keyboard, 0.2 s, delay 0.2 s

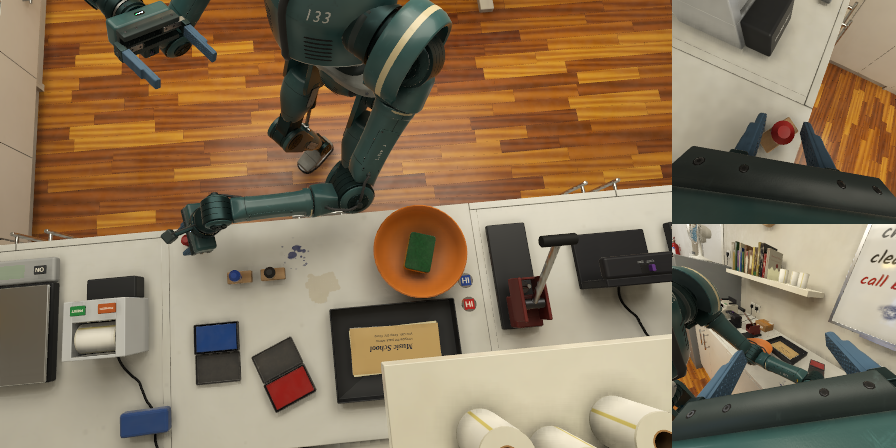R -263 647 406, 72 7 -69, -60 -42 -68, 110. L -373 1019 160, -58 79 -17, -29 -1 96, 48. Camera 1080, 0 98 20, 100 0 0

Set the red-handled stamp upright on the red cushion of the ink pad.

-
